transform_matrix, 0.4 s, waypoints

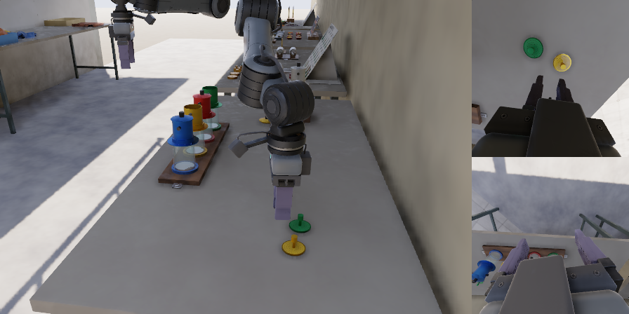R 463 6 241, 0 0 -100, 0 -100 0, 94. L 94 680 78, 0 0 -100, 13 99 0, 30. Base. Camera 247 1301 469, -9 -91 -41, -99 10 0
right matrix: 1.000 0.000 0.001 0.463 0.000 -1.000 0.001 0.006 0.001 -0.001 -1.000 0.241; gripper: 0.094
left matrix: -0.992 0.125 0.004 0.094 0.125 0.992 -0.005 0.680 -0.005 -0.004 -1.000 0.078; gripper: 0.030
base: 0.000 0.000 0.000

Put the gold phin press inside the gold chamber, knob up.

right matrix: 1.000 0.000 0.000 0.464 0.000 -1.000 0.000 0.006 0.000 0.000 -1.000 0.241
left matrix: -0.999 0.040 0.005 0.073 0.040 0.999 0.001 0.707 -0.005 0.002 -1.000 0.062
